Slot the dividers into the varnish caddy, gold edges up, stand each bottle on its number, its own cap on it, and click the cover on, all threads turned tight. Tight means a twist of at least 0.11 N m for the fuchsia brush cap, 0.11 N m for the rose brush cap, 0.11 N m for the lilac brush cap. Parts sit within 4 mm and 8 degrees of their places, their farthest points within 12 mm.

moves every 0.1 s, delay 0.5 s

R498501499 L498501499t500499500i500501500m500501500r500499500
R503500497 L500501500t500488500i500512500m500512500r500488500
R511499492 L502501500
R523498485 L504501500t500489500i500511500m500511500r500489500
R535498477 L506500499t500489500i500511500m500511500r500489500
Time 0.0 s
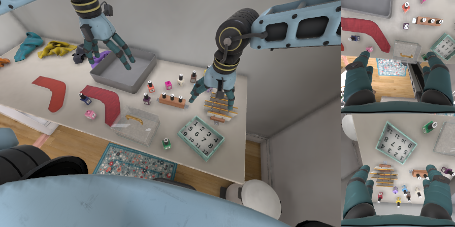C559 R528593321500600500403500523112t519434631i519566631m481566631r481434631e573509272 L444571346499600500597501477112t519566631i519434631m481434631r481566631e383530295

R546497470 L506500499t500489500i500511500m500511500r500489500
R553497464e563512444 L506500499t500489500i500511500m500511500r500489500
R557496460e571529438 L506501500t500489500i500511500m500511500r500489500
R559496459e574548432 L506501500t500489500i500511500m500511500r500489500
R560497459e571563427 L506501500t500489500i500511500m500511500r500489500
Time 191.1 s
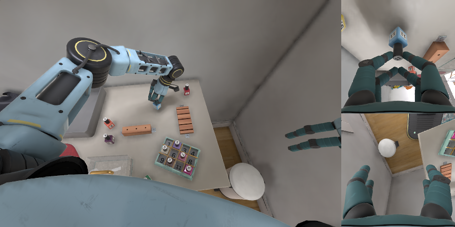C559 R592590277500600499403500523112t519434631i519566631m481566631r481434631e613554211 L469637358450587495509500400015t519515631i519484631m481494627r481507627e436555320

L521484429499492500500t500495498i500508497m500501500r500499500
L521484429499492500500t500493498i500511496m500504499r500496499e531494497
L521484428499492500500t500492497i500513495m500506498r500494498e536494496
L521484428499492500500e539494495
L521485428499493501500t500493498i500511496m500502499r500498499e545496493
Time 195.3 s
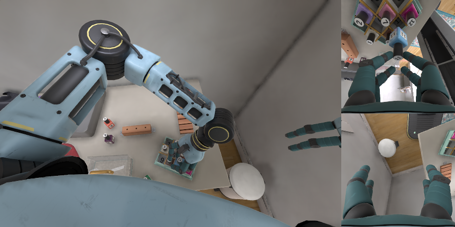C558 R592589278500600500403500523112t519434631i519566631m481566631r481434631e613554211 L497623276453586481538500408016t519516631i519484631m481487630r481513630e453547317

L497521500t500497499i500505498r500505501
L498515500m500496501r500504501
hold
Lt500495499i500508498m500501500r500499500
Lt500493498i500511496m500505498r500495498
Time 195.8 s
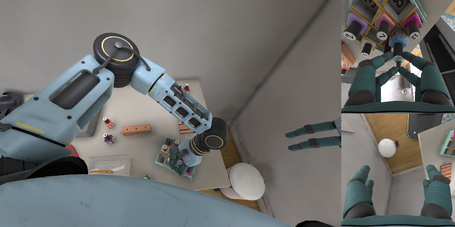C558 R592589278500600499403500523112t519434631i519566631m481566631r481434631e613554211 L497634276453586481538500407016t519516631i519484631m481492628r481508628e456552316

Li500513496m500506498r500494498
Li500511496m500504498r500496498
Lt500495498i500509497m500499500r500501500
Lt500496499i500507498m500496502r500504502
Lt500497499i500505498m500495502r500505502
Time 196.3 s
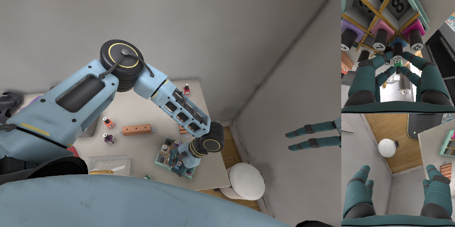C558 R592589278500600500403500523112t519434631i519566631m481566631r481434631e613554211 L497640276453586481538500407016t519516631i519483631m481488630r481513630e458555316

hold
Lt500497499i500504499m500497501r500503501
L497502500t500499499i500503499m500499500r500501500
L497503500t500501500i500501500m500502500r500498500
Lt500502500i500498500m500500499r500500499
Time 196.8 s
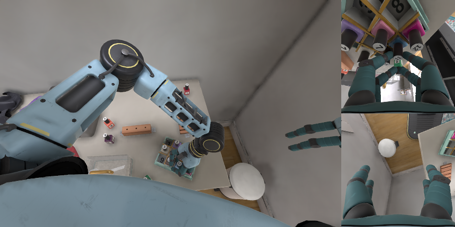C558 R592589278500600499403500523112t519434631i519566631m481566631r481434631e613554211 L497640276453586481538500407016t519516631i519484631m481490629r481510629e458555316

Lt500504500i500496500m500497500r500503500
L498496500t500510500i500489500m500488501r500511501
L498485500i500491500m500487501r500512501
L491474505500496500500m500489501r500511501
L477466513500489500500t500502500
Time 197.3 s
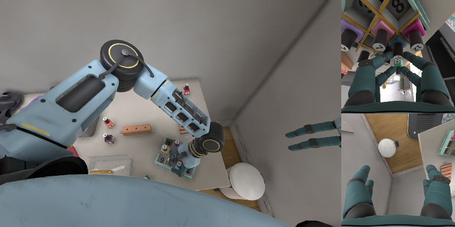C558 R592589278500600500403500523112t519434631i519566631m481566631r481434631e613554211 L497640276453586481538500407018t519517631i519483631m481488630r481512630e458555316

L459468524500482500500
L442476534500476500500m500498501
L430485541500473501500e428481507
L423492545500471501500e421484499
L420496546500471501500e421488490
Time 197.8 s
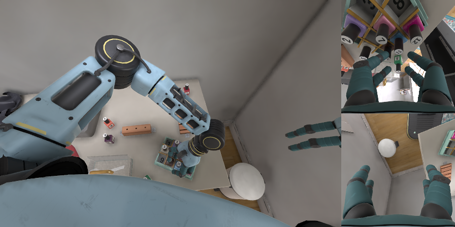C558 R592589278500600500403500523112t519434631i519566631m481566631r481434631e613554211 L496635277454587480540500408038t519527631i519473632m481476631r481524631e456553316

L420499546500471501500e421492481
L420500545500471501500e425502473
L419501546500471501500e429509466
L419500546500471501500e438516462
L417501546500471501500
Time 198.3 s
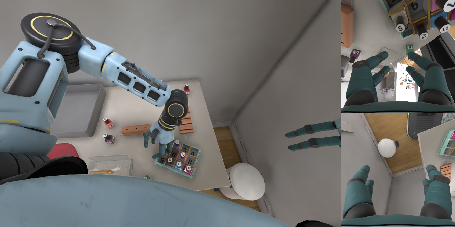C558 R592589278500600500403500523112t519434631i519566631m481566631r481434631e613554211 L474626290464587466568500427038t519527631i519473632m481473631r481526631e426544320

L417502545500470501500
L418504545500470501500
L424511542500472501500
L434520537500475501500
L450526527500480501500
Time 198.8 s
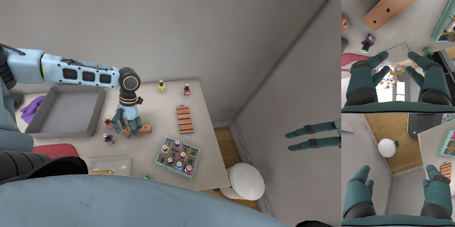C558 R592590278500600500403500523112t519434631i519566631m481566631r481434631e614554211 L444626308480587455591499459038t519527631i519473632m481473632r481526631e390546307

L469529517500487501500
L484524508500493501500
L493516504
hold
hold
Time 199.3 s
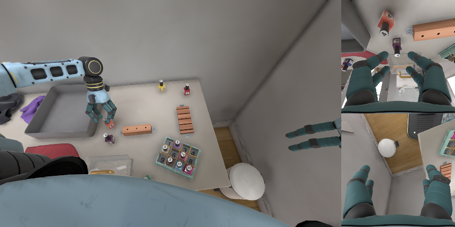C558 R592589278500600500403500523112t519434631i519566631m481566631r481434631e614554211 L416629325499587450600499497038t519527631i519473632m481473632r481526631e377551293

L498503500
hold
hold
hold
L499512501t500488500i500512500m500512500r500489501
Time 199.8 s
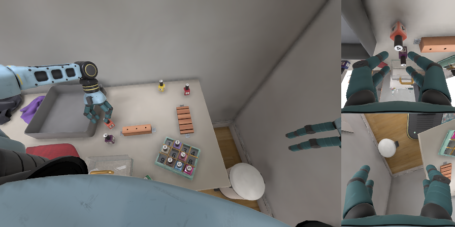C558 R593589278500600500403500523112t519434631i519566631m481566631r481434631e614554211 L410636327503586450600500505038t519527631i519473632m481473632r481526631e378553294

L499521501t500496499i500507498m500507498r500495499
L499522500t500496499i500505499m500505499r500497500
L499516500t500495500i500506500m500505500r500495500
Lt500494499i500508498m500508498r500492498
Lt500497500i500503500m500503500r500497500
Lt500498499i500504499m500504499r500496499
Lt500492497i500512496m500510496r500490496
